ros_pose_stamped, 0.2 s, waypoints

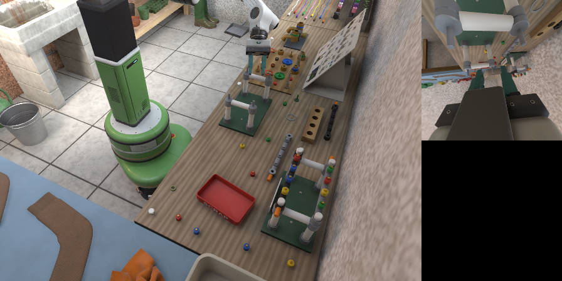R 648 -13 193, 26 -68 -68, 94 33 4, 39. Base. Camera 895 -963 837, -29 61 -74, 90 43 1
pose: {position: {x: 0.6477, y: -0.0128, z: 0.1927}, orientation: {x: 0.537, y: 0.742, z: -0.218, w: 0.336}}
gripper: {position: 0.0394}
base: {forward: 0.0000, left: 0.0000, turn_left: 0.000}

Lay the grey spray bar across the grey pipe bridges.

pose: {position: {x: 0.7137, y: -0.0809, z: 0.1727}, orientation: {x: 0.610, y: 0.744, z: -0.148, w: 0.229}}
base: {forward: 0.0000, left: -0.0004, turn_left: 0.000}
